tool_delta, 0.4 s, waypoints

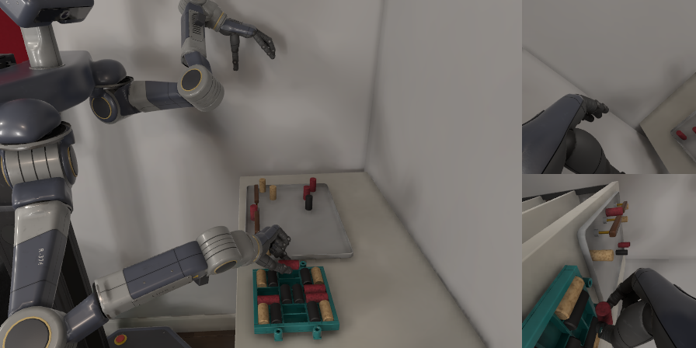R 46 557 648, 71 70 9, -3 -9 100, 9, tips 15 30 124, 15 62 126, 7 45 64, -10 42 58, -22 41 52. L -26 184 1131, 31 95 10, -95 30 8, 96, tips 15 12 123, 21 -106 124, 4 -106 125, -13 -107 122, -28 -104 102. Base. Camera 1471, -1 45 89, 100 2 0

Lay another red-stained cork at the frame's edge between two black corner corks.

R501500502500500500491t501508498i501492498m500500500r500500500l501499501 L500500500 B500500500
